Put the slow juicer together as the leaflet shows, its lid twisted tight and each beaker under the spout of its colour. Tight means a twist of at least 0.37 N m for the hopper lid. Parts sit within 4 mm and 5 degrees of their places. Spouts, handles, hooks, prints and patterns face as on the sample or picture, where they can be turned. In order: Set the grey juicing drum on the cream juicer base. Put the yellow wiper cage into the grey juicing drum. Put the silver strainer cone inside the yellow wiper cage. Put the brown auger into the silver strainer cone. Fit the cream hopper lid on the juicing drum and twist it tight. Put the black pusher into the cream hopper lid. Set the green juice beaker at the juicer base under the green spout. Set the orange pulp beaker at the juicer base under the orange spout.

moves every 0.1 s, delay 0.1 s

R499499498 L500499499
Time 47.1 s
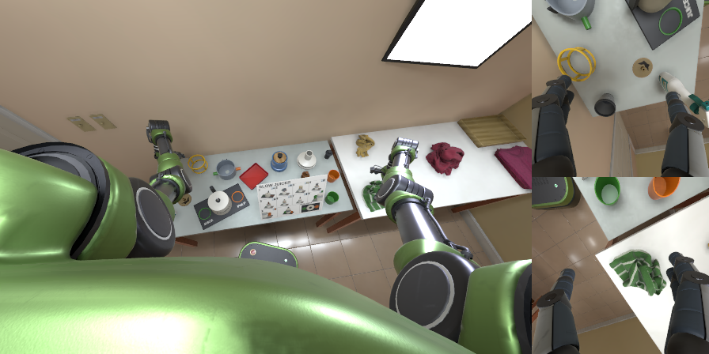C564 R642708342500600500522500597126t500425646i512574647m488574647e600620293 L380707367500600500478500403126t500575645i512426647m488426647e424634309

Lt500502499i500498499m500498499
Lt500510495i500490495m500490495
Lt500520488i500480489m500480489
Lt500524483i500476484m500476484
Lt500519486i500480486m500480486
hold
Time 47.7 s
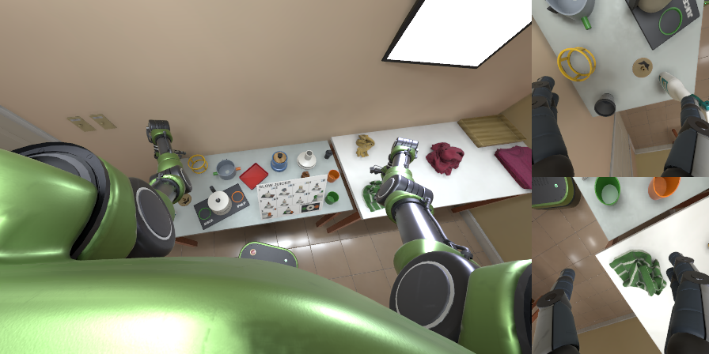C564 R642708342500600500522500597126t500425646i512574647m488574647e600620293 L380707367500600499478499403126t500596633i512406635m488406635e424634309

hold
hold
Rt500501500i500499500m500499500 L501500498500501500500t500499500i500501500m500501500
R497501499501504499500t500509500i500491500m500491500 L505502498500504500500t500490507i500511506m500511506
R493505500502510498500t500512500i500488500m500488500 L511507497501509500500t500487509i500513508m500513508
R486510501504520497500t500511500i500489500m500489500 L523514496501519500500t500488508i500513508m500513508
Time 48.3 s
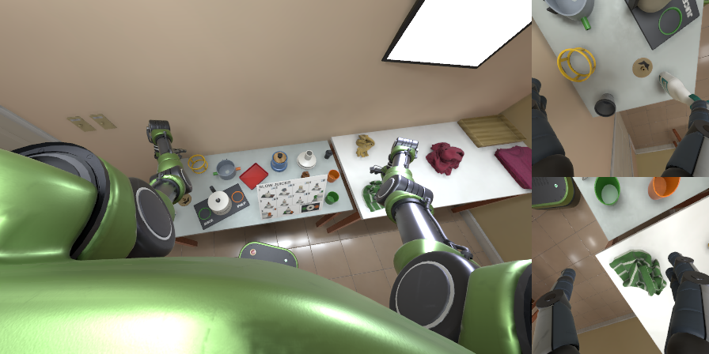C564 R642708342500600500523500597126t500428646i512571647m488571647e600620293 L381708367500600499476499403126t500601629i512401631m488401631e424634309

R479515502506530496500t500510499i500490499m500490499 L535522494501529500500t500490507i500511508m500511508
R472518501507538496500t500511500i500489500m500489500 L546528492500537500500i500505504m500505504
R467517499507542495500t500511500i500489500m500489500 L553531490500542500500t500495503i500505503m500505503
R461512496507545496500t500505500i500497500m500497500 L558532489500544500500t500497502
R456506491506546497500t500516500i500488500m500488500 L559532488499544500500t500492504i500508504m500508504
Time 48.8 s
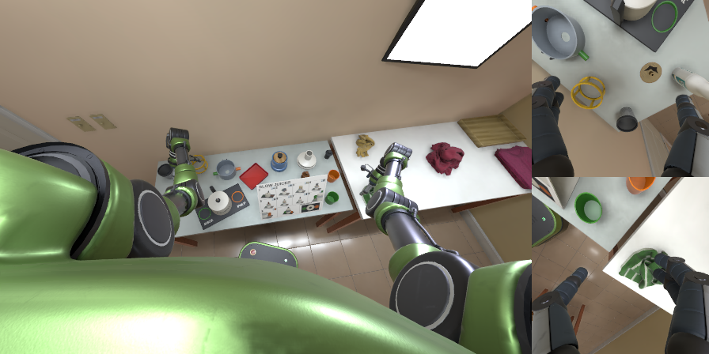C564 R631715344509599506567489573087t500447646i512551647m488551647e590634282 L398719365500600500433500426126t500585639i512416640m488416640e439645296

R451497485505546500500t500502500i500498500m500498500 L560532488499544500500t500498501i500501501m500501501
R447490480503546502500t500515499i500488500m500488500 L559531487500545500500t500493504i500506503m500506503
R443484475502546505500t500495500i500502500m500502500 L560531487500545500500t500503499i500498499m500498499
R441479471501546506500 L560530486500545500500i500498499m500498499
R439476469501546507500t500492500 L561530486501544500500
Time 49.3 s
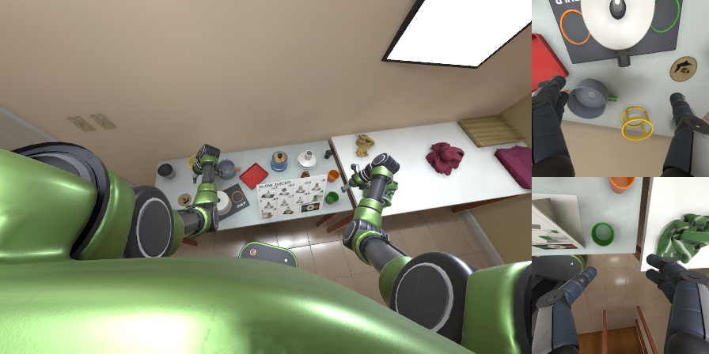C564 R612713338513599505597486519068t500458646i512543647m488543647e577647265 L422731360499600498403499478126t500580643i512421643m488421643e448651282

R439474468501546507500 L560530485501544499500
R441474469501544508500 L558530484501542498500
R446475471501540508500 L553527485501538498500
R458480477501530506500 L541521488501529498500
R471486484501521505500 L529514491501519499500
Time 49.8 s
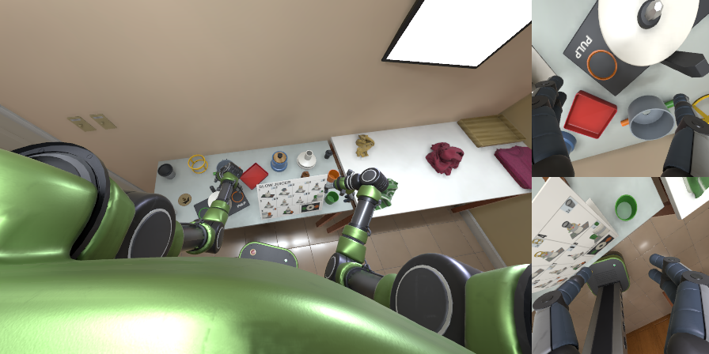C564 R586702325504600500589496455081t500450646i512548647m488548647e562654240 L447744355499600499409499541126t500584641i512418642m488418642e453653270

R485493492 L515508495501510499500
R494497496500505502500
R499499499i500501500m500501500
L500499500
hold
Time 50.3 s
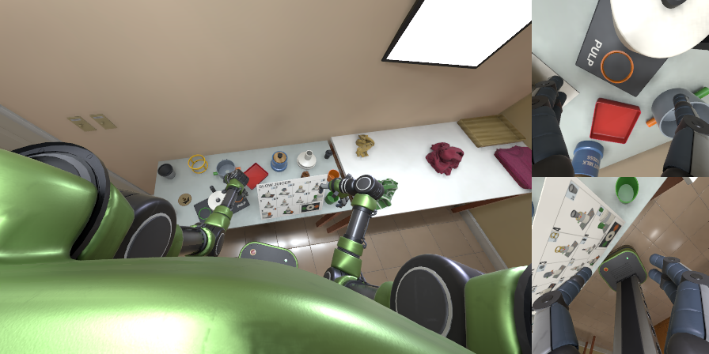C564 R578699321500600500579500439081t500450646i512548647m488548647e558654232 L455748353500600500418500557126t500584641i512418642m488418642e453653267

hold
hold
R500499498
L500499498
hold
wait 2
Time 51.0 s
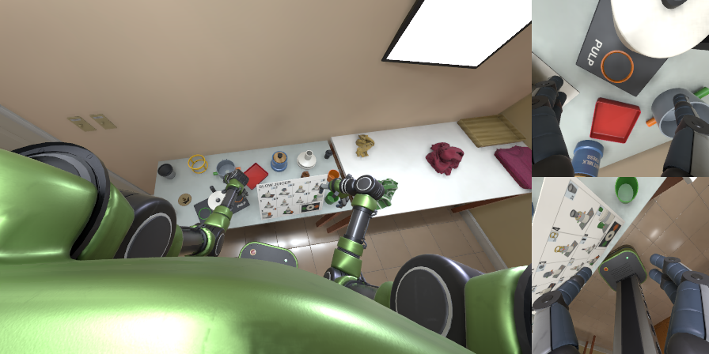C564 R578699321499600500579500439081t500450646i512548647m488548647e558654232 L455748352500600500418500557126t500584641i512418642m488418642e453653267

hold
B503506497
B509518493
L498500501 B516530488
B521540484
B526548480
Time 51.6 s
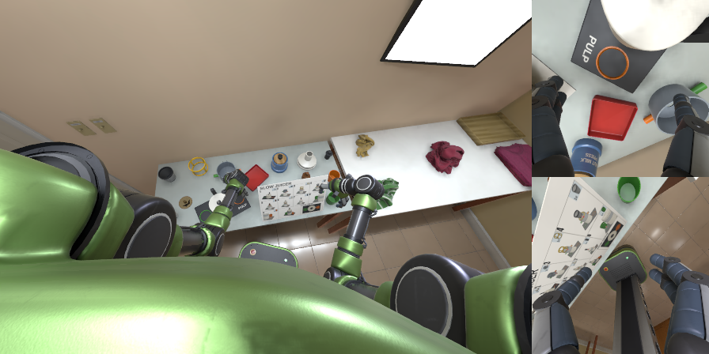C563 R577699322499600500579501439081t500450646i512548647m488548647e555654235 L453747354499600501418499557126t500584641i512418642m488418642e450654269

B529554478
L500500500 B530555477
B528553478
B525548480
B522541483
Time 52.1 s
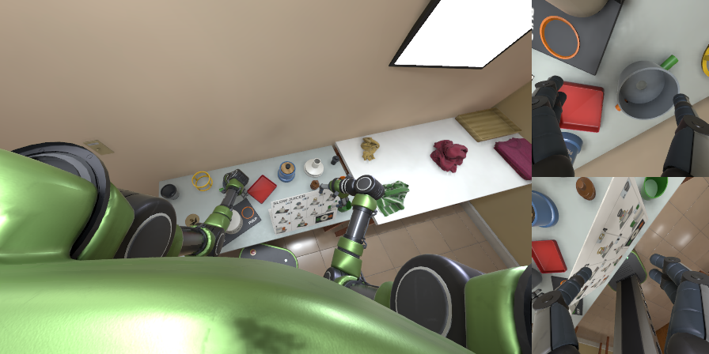C564 R579699321500600500579500439081t500450646i512548647m488548647e557654232 L456748352500600500418500557126t500584641i512418642m488418642e452653268

B517532486
B511521491
hold
hold
hold
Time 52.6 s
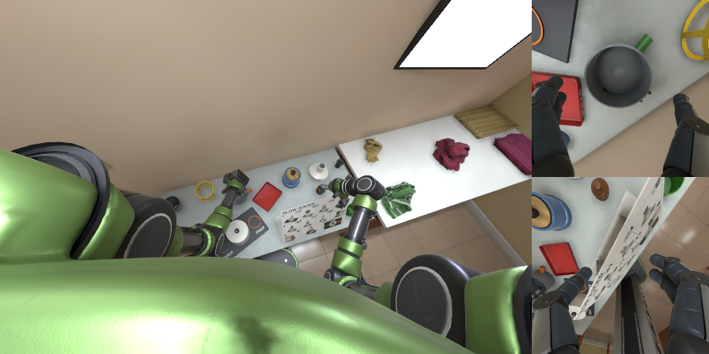C564 R580699320500600500579500439081t500450646i512548647m488548647e560654230 L456748351500600500418500557126t500584641i512418642m488418642e455653265

hold
hold
R497500502500500499500
hold
hold
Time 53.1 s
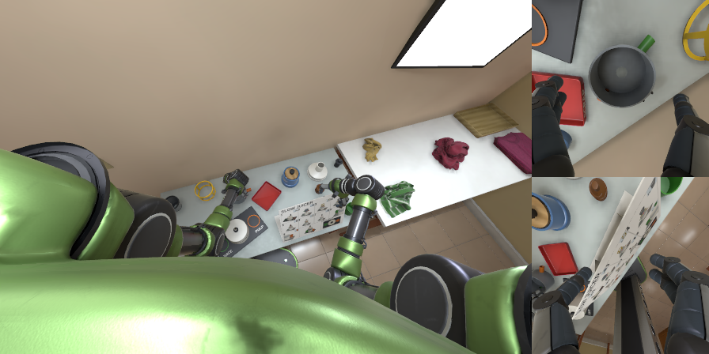C564 R578699321500600500579500439081t500450646i512548647m488548647e557654232 L455748353500600500418500557126t500584641i512418642m488418642e452653268

hold
hold
hold
hold
hold
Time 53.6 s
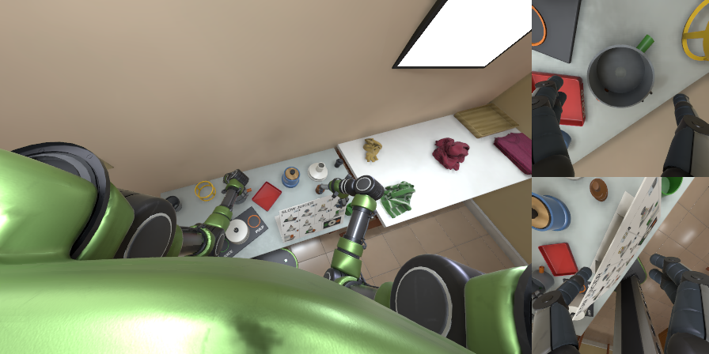C564 R578699321500600500579500439081t500450646i512548647m488548647e557654232 L455748353500600500418500557126t500584641i512418642m488418642e453653267

L499506500t500497501
L500512501t500493504i500504502m500504502
L500521501t500498501i500501500m500501500
L500526502t500495503i500504502m500504502
L500528501t500501499i500501501m500501501
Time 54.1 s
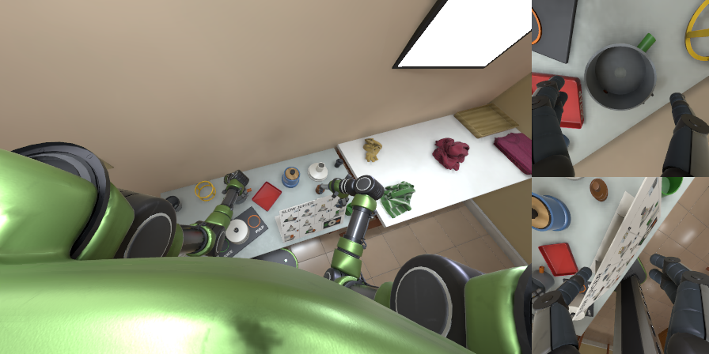C564 R578699321500600500579500439081t500450646i512548647m488548647e558654232 L455753353500600500418500557126t500580643i512420642m488420642e454653271

L500526500t500496502
L500522500t500502499
L500518499
L500511499
hold
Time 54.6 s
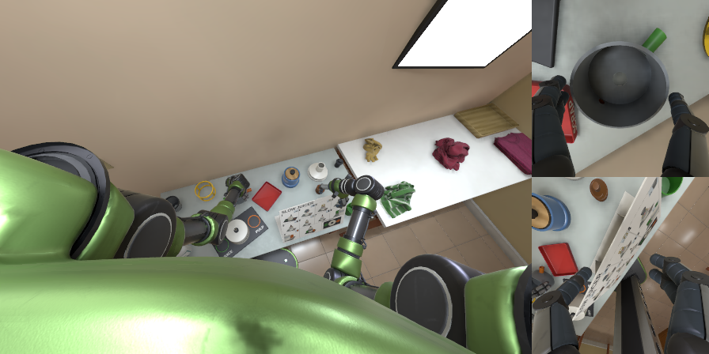C564 R578699321500600500579500439081t500450646i512548647m488548647e558654232 L455763353500600500418500557126t500579643i512421643m488421643e455652278

hold
Lt500496502i500504502m500504502
Lt500488503i500511503m500511503
Li500511503m500511503
Lt500494502i500509502m500509502
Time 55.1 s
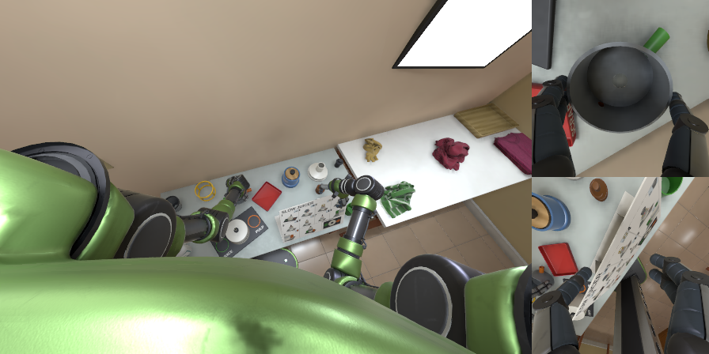C564 R578699321500600500579500439081t500450646i512548647m488548647e558654232 L455764353500600500418500557126t500574645i512427646m488427646e456651280

Lt500497501i500503501m500504501
Lt500491504i500507503m500507503
Lt500484505i500510504m500510504
Lt500483505i500512504m500512504
Lm500513504
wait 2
L500493499
Rt500504500i500497500m500497500 L500484498
Rt500511500i500489500m500489500 L503468497500498500500
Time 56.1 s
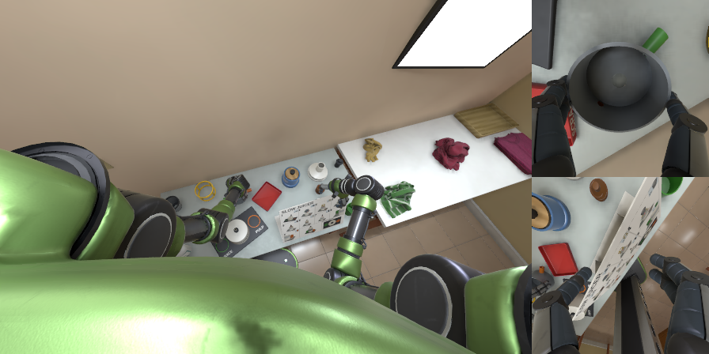C564 R578699321500600500579500439080t500451646i512548647m488548647e558654231 L455762353500600500418500557125t500571646i512429647m488429646e455652277

Rt500511500 L507454494500496501500
Rt500512500i500489500m500489500 L516443485500492501500
Rt500512500i500488500m500488500 L525439475500488500500
Rt500504499i500497499m500497499 L532441466500484499500
Rt500515496i500488497m500488497 L535445459499483499500
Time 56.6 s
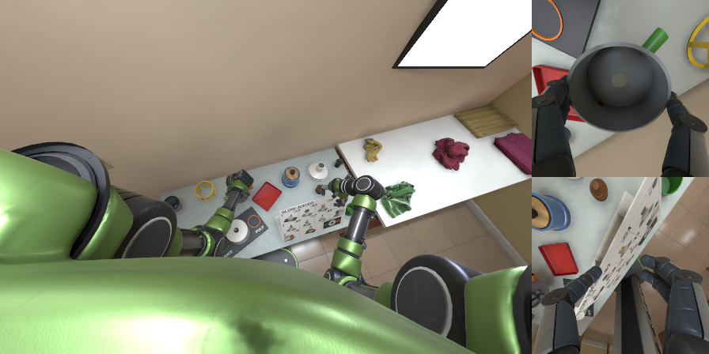C564 R578699321500600500579500439050t500467646i512533647m488533647e558654232 L461742348499600501412499548125t500571646i512429647m488429646e453654265

Rt500502500i500498500m500498500 L532450453499483499500
Rt500513497i500490498m500490498 L528455446498484499500
Rt500497502i500500501m500500501 L516464438498487499500
Rt500506499i500495499m500495499 L505473432498491499500
Rt500494502i500502501m500502501 L490484428499497500500
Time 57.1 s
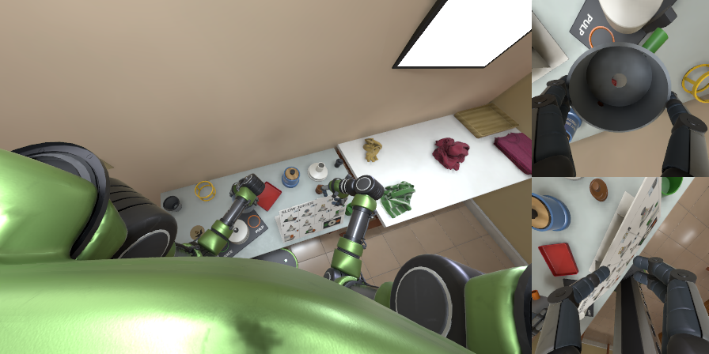C564 R578699321500600500579500439034t500475644i512526646m488526646e557654232 L473723326500600500403500526125t500571646i512429647m488429646e446653250

Rt500496501i500502501m500502501 L480494429500501501500
L473502434500504501500
L472507443501506500500
L476508457
L483506471500504499500
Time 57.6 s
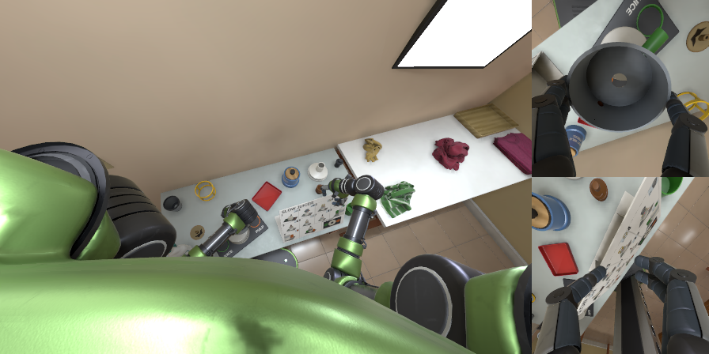C564 R579699321500600500579500439039t500471645i512528647m488528647e558654232 L464722298499600500404499529125t500571646i512429647m488429646e427647232

L491503485
hold
hold
hold
hold
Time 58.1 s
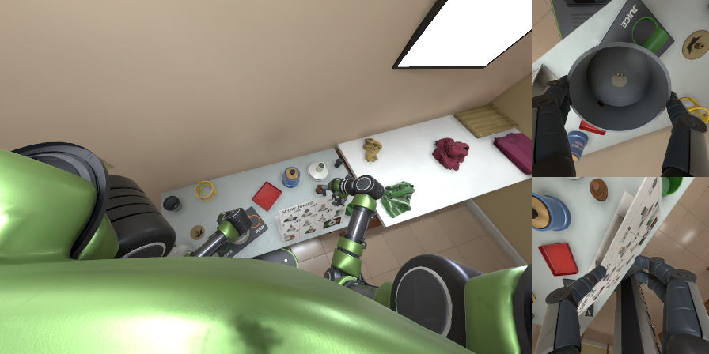C564 R579699321500600500579500439040t500471645i512528647m488528647e558654232 L461723293500600500405500532125t500571646i512429647m488429646e421643227

L499501499501500501500
L499504499
L499509499
L500515499501500501500
L500523499
L500528500
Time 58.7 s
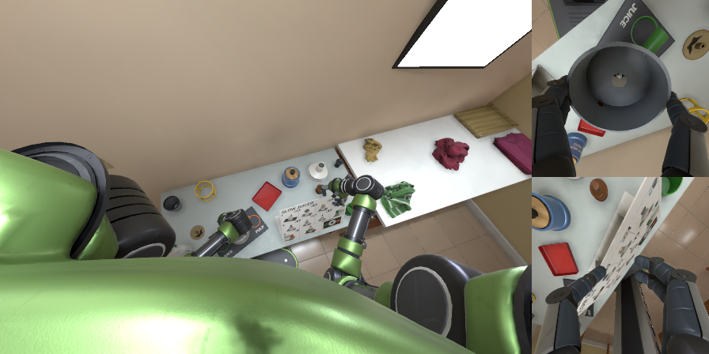C564 R579699321500600500579500439040t500471645i512528647m488528647e558654232 L461726292499600501405499532125t500571646i512429647m488429646e421643228

L500527500
L500522499
L500516499
L500511499
L500506499
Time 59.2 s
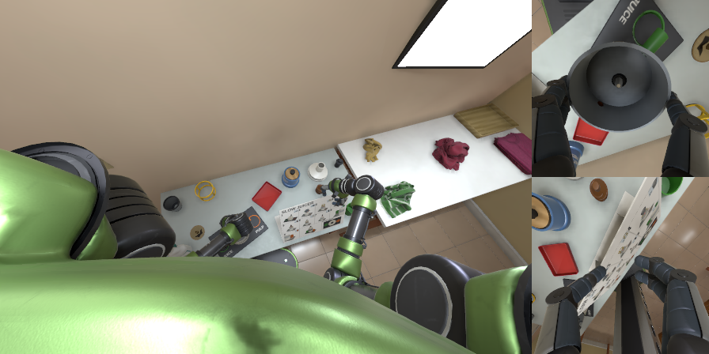C564 R579699321500600500579500439040t500471645i512528647m488528647e558654232 L461737293498600501405498532125t500571646i512429647m488429646e423645231

L500502499
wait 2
L500501499t500493502i500506502m500507502
Lt500499500i500500501m500500501
Lt500501500i500498500m500498500
Lt500502500i500498500m500497500
Lt500503500i500497499m500497499
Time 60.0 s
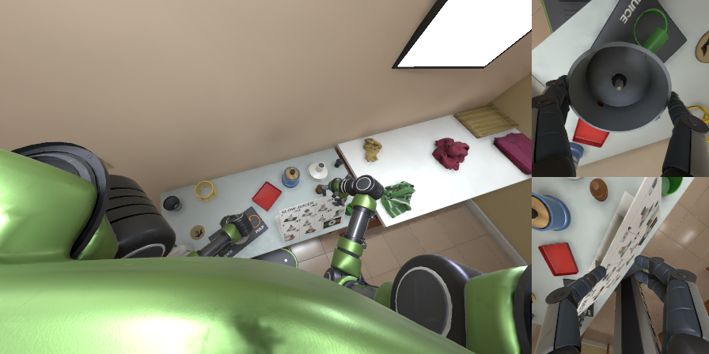C564 R579699321500600500579500439040t500471645i512528647m488528647e558654232 L461739293499600501405499532126t500573645i512427646m488426646e424645231

Lt500507497i500494497m500495497
Lt500507497m500496498
Lt500505498
Li500499500
Lt500499500
L500495499t500499500
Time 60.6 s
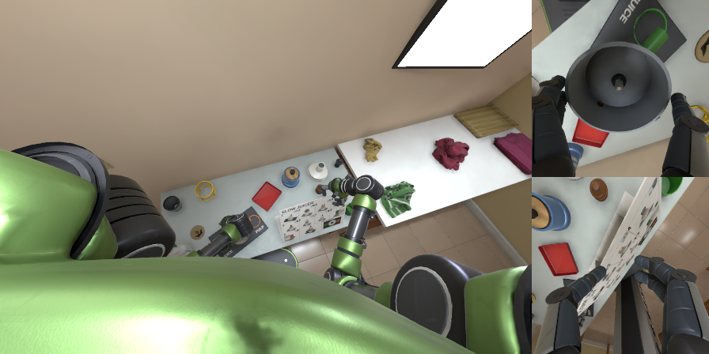C564 R579699321500600500579500439040t500471645i512528647m488528647e558654232 L461739293499600501405498532126t500581643i512420644m488421644e424645231

L500488499
L499476500
L498463502
L493458509i500503501m500502501
L483462520501501501500t500496502i500506503m500505502
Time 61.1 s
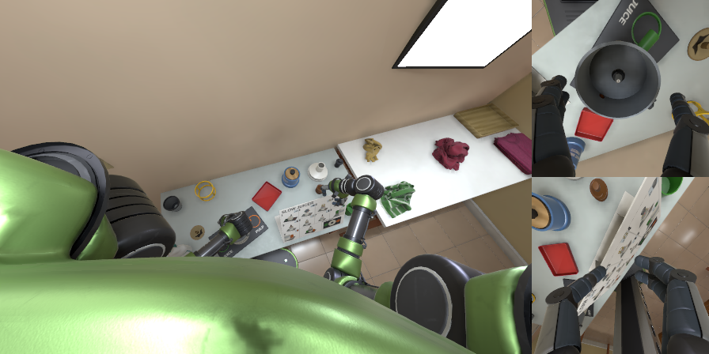C564 R579699321500600500579500439040t500471645i512528647m488528647e558654232 L460730293499600501405498532126t500580643i512421644m488421644e422644229

L472475534500501503500t500498502i500503502m500504502
L462490547500501504500t500498501i500503501
L455503555500502504500t500492503i500507502m500507503
L450511559500503503500t500499500i500500499m500500501
L448515559500504502500m500499500
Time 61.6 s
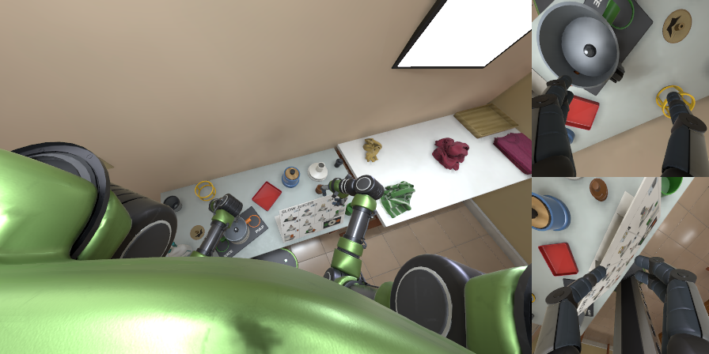C564 R578699321500600500579500439040t500471645i512528647m488528647e558654232 L444724313495600500406496534126t500574645i512429647m488427647e442647226

L448517559500505501500t500503499i500496499
L448520557500506501500m500499499
L448521557500506500500
L449523556500507500500
L449524555501507499500
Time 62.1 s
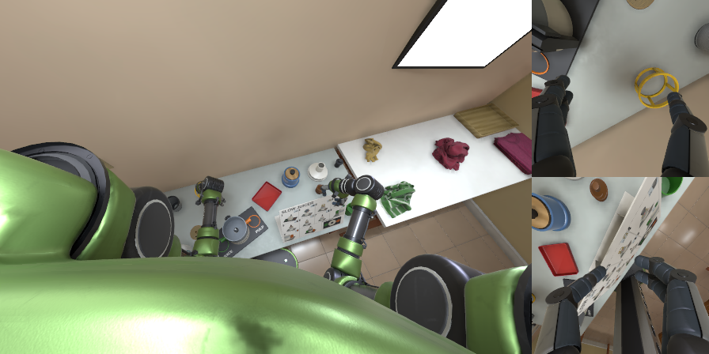C564 R579699321500600500579500439040t500471645i512528647m488528647e558654232 L424731335496600499409496541126t500577644i512424646m488425646e453652243

L452527552501507498500
L456530547501507497500
L466530536501506497500
L479527522501504498500
L490519510
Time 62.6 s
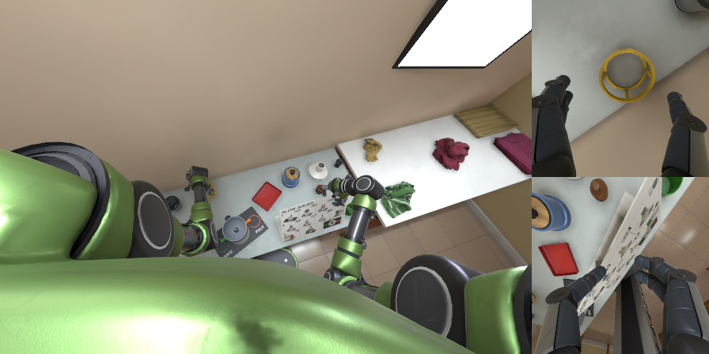C564 R579699321500600500579500439040t500471645i512528647m488528647e558654231 L405745355500600499413500550126t500577644i512425646m488425646e446653272

L497510503
hold
hold
hold
hold
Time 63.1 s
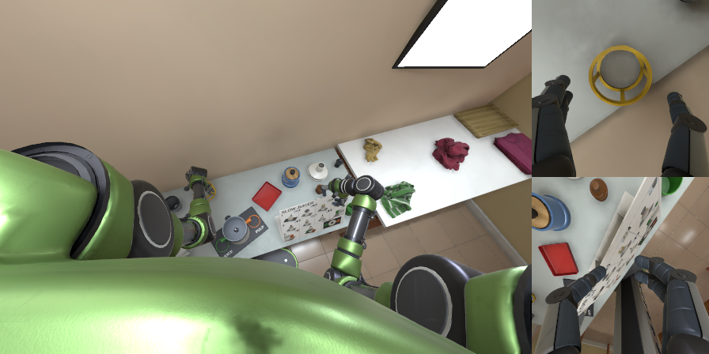C564 R578699321500600500579500439040t500471645i512528647m488528647e558654232 L404747357500600500414500551126t500577644i512425646m488425646e445652275

hold
L500506499t500497501i500504501m500504501
L500514499t500496501
L500522499
L500526499t500496502i500502501m500503501
L500524499t500493503i500505502m500506502
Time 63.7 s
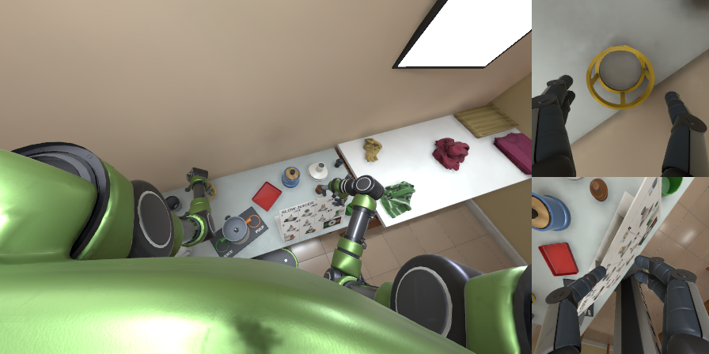C564 R579699321500600500579500439040t500471645i512528647m488528647e558654232 L404752357500600500414500551126t500573645i512428647m488428647e444652278

L500520499t500499500i500501500m500501500
L500512499t500501499
hold
Lt500502499
Lt500497500i500503500m500503500
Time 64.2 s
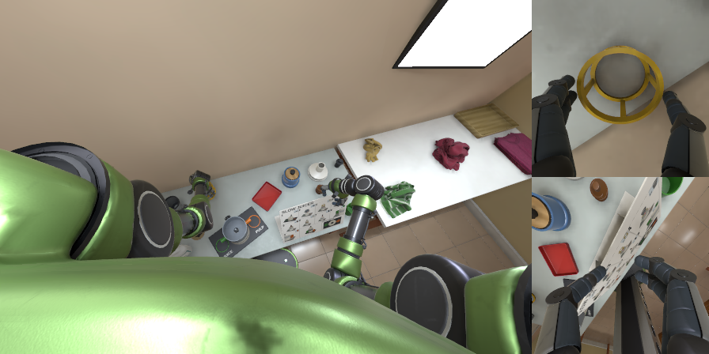C564 R579699321500600500579500439040t500471645i512528647m488528647e558654231 L404760357500600500414500551125t500571646i512430647m488430647e442650284

Lt500489500i500511500m500511500
Lt500489500m500511500
Lt500490499i500510499m500511499
Lt500499501i500499500m500500501
Lt500493503i500503502m500504502
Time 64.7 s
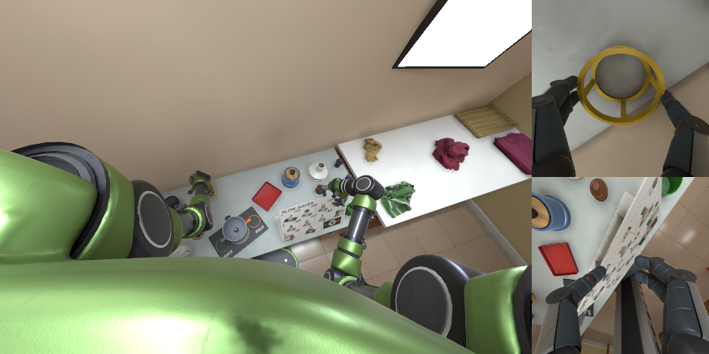C564 R579699321500600500579500439040t500471645i512528647m488528647e558654232 L404760357500600500414500551111t500565645i512437646m488437646e442650284

Lt500487504i500508503m500508503
Lt500486503i500511503m500511503
Lt500487502i500512502m500512502
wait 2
L501492499
L501483499
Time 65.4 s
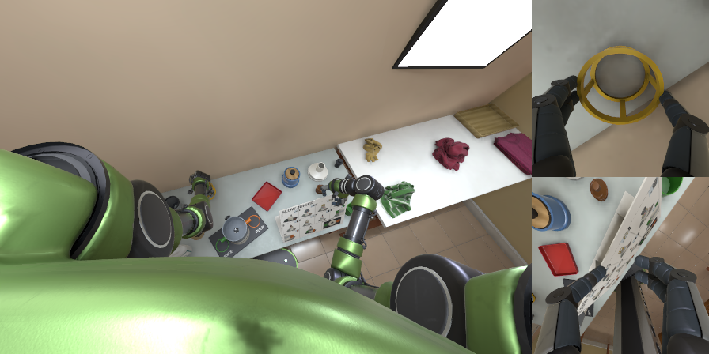C564 R579699321500600500579500439040t500471645i512528647m488528647e558654232 L404760357500600500414500551110t500564646i512437647m488437647e442650284

L503467497500499500500
L507453493500497501500
L518444483500495501500
L529442473500493500500
L538446463500491500500
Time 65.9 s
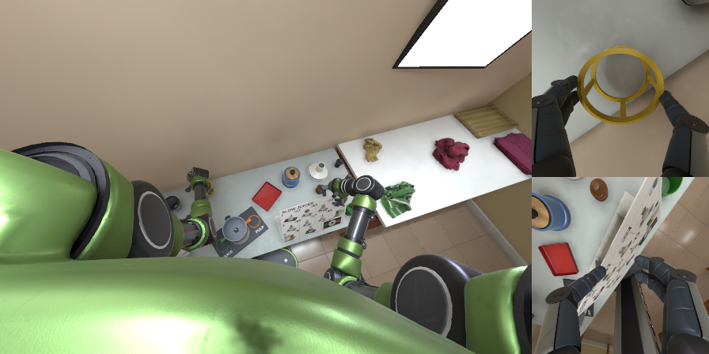C564 R579699321500600500579500439040t500471645i512528647m488528647e558654231 L407743353499600500412499547110t500564646i512437647m488437647e449653267

L543450458500491499500
L545454454499491499500
L546457453499492499500
L547461451499492500500
L547465449499493500500
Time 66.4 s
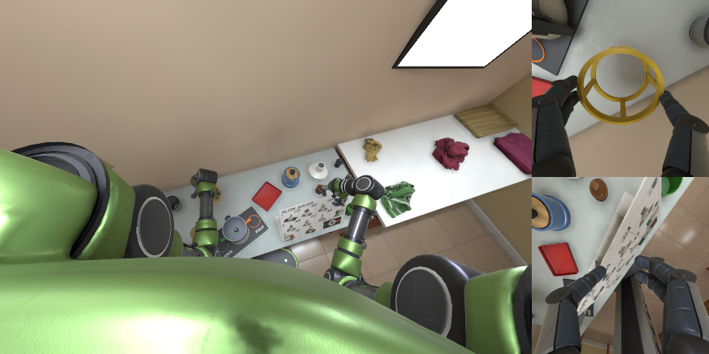C564 R578699321500600500579500439040t500471645i512528647m488528647e558654232 L426722336499600500407499536110t500564646i512437647m488437647e453652242

L548471445499494500500
L547478442
L548488440
L546497439
L542504441500501499500
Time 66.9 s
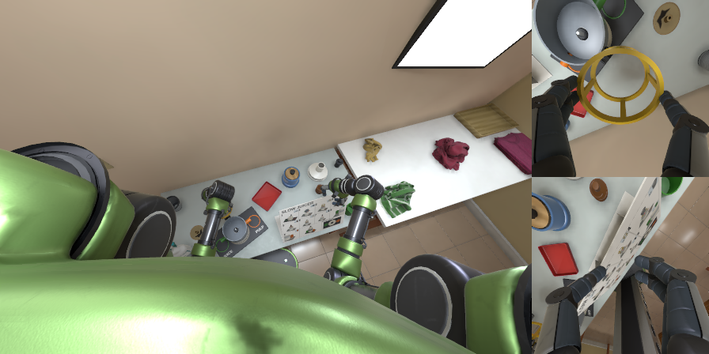C564 R578699321500600500579500439040t500471645i512528647m488528647e558654232 L445712315498600500404498530110t500564646i512437647m488437647e443647226

L537508446500502499500
L527508458
L518506471499502499500
L509504484
hold
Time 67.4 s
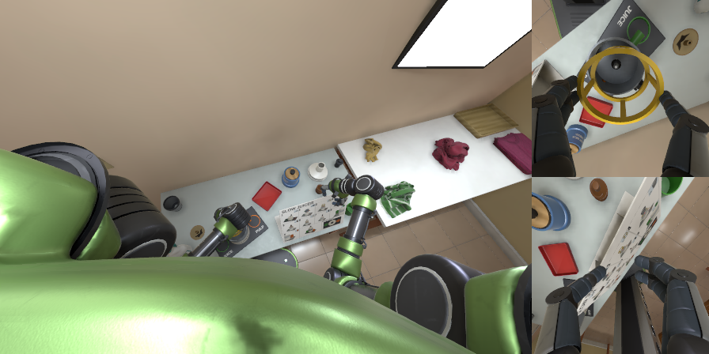C564 R579699321500600500579500439040t500471645i512528647m488528647e558654232 L460714294499600501405499532110t500564646i512437647m488437647e421642225

hold
hold
hold
hold
hold
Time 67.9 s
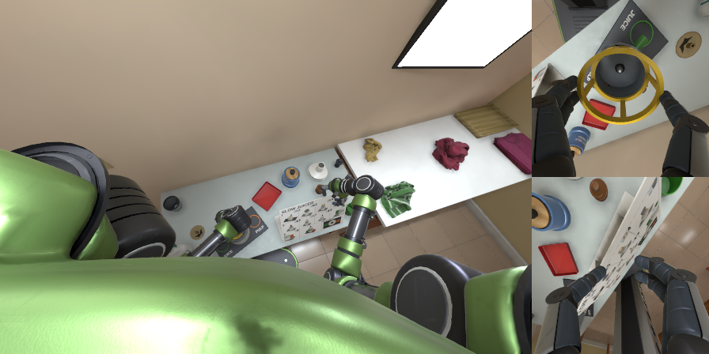C564 R579699321500600500579500439040t500471645i512528647m488528647e558654232 L461715292499600500405500532110t500564646i512437647m488437647e419642226

L501500500
hold
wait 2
L500502499501500500500
L500505498
L500511498
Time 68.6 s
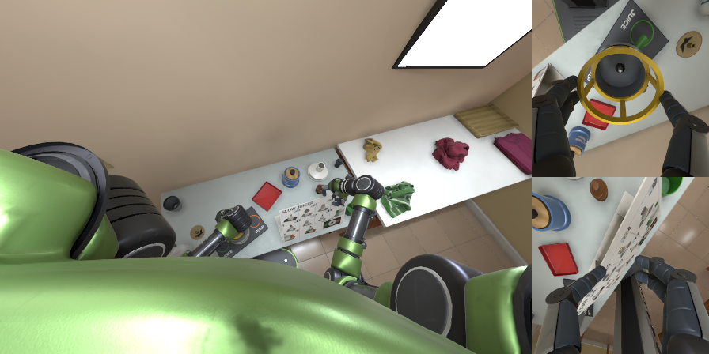C564 R579699321500600500579500439040t500471645i512528647m488528647e558654232 L461715293499600500405500532110t500564646i512437647m488437647e419642226

L500518499
L501527499
L501534499
L500533499
L500528499
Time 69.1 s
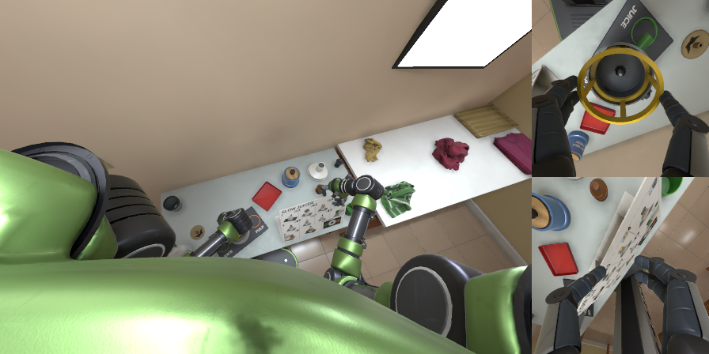C564 R579699321500600500579500439040t500471645i512528647m488528647e558654232 L461724292499600500405499532110t500564646i512437647m488437647e420643228

L500521499
L500515499
L499509499
hold
hold
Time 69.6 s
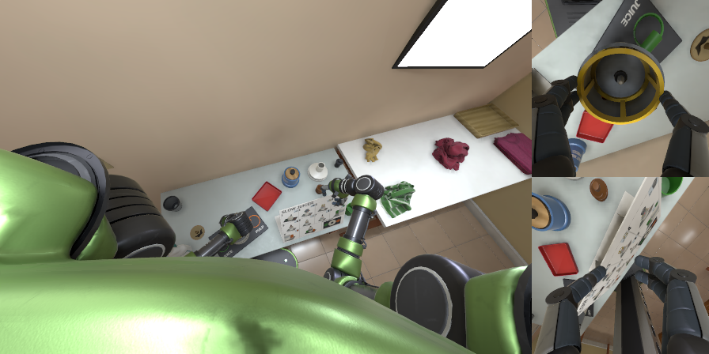C564 R579699321500600500579500439040t500471645i512528647m488528647e558654232 L461733292499600500405499532110t500564646i512437647m488437647e422644230

L500501499
hold
Lt500490501i500508501m500508501
Lt500497501i500503501m500503501
Lt500501500i500499500m500499500
Lt500502500i500498500m500498500
Lt500503500i500497500m500497500
Lt500504500i500496500m500496500
Lt500506500i500495500m500495500
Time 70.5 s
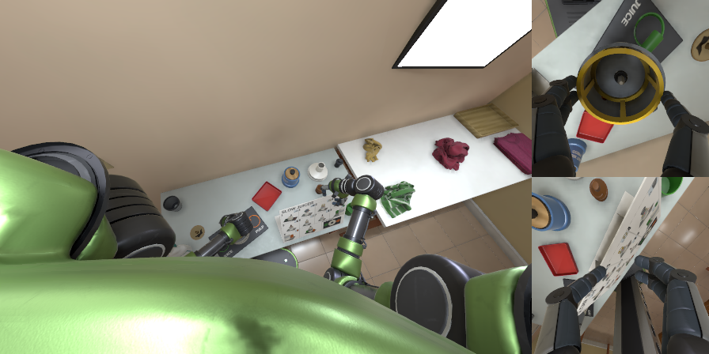C564 R578699321500600500579500439040t500471645i512528647m488528647e558654232 L461733292499600500405499532115t500566646i512434647m488434647e422644230

Lt500506500i500497500
hold
Lt500501500
L500498499t500499500
L500491499
L499482500
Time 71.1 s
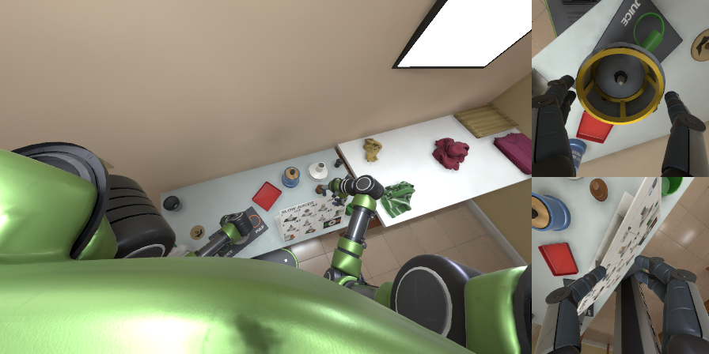C564 R579699321500600500579500439040t500471645i512528647m488528647e558654232 L461733292499600500405499532126t500573646i512429647m488429647e422644230

L495469503500499501500i500499500
L488460507499498502500t500496500i500504500m500504500
L473466516496496505500t500495500m500505500
L458478525492494508500
L445493532490492510500t500497501m500502501
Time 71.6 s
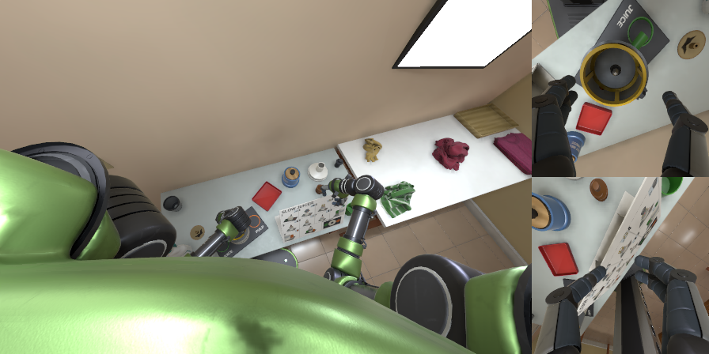C564 R579699321500600500579500439040t500471645i512528647m488528647e558654232 L456720296496600498405497530118t500568646i512433647m488433647e429644223

L437503536488492510500t500499500i500501500m500501500
L431510536489494508500t500496501i500502501m500503501
L427514536491495505500t500492501i500506501m500507501
L424515533495498502500t500501499i500500499m500499499
L423516531499499500500
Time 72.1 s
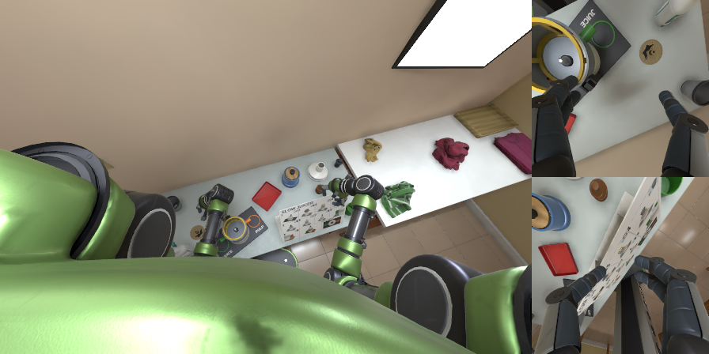C564 R578699321500600500579500439040t500471645i512528647m488528647e557654232 L430722309488598482403492521111t500564647i512435648m488436648e449650231

L422516527502501498500i500497499
L422516526504502497500
L422516524506504496500
L422517524508505496500
L422518523509505496500
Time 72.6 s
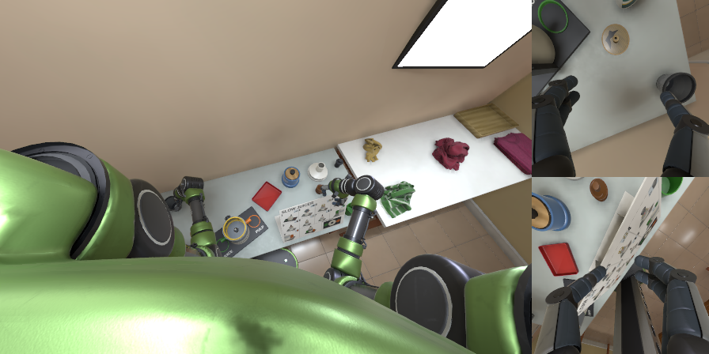C564 R579699321500600500579500439040t500471645i512528647m488528647e558654232 L398729321492598483403496522115t500567645i512434647m488434646e455653251

L423520523510505496500
L428523521510505496500
L435527518509505497500
L452527513507504498500
L471525507505503499500
